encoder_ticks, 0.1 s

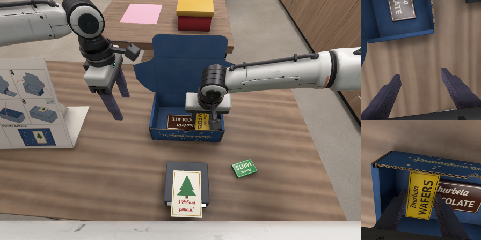R joints 87 22 -111 95 69 -66 83, 507 -81 33, 27 -1 -96, 4 100 0, 53. L joints 96 39 -102 95 94 -82 143, 488 185 141, 0 0 -100, -100 4 0, 82. Torso joints 372. Base. Head 0 55. Camera 142 0 550, 57 0 -82, 0 -100 0
3038,2301,788,3129,2828,1301,2992,53,3145,2486,890,3128,3123,1116,3676,82,372,0,0,2048,2049,2673

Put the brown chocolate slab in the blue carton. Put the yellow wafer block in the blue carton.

3039,2302,788,3130,2829,1300,2992,67,3145,2487,890,3128,3123,1116,3676,82,372,0,0,2048,2049,2673
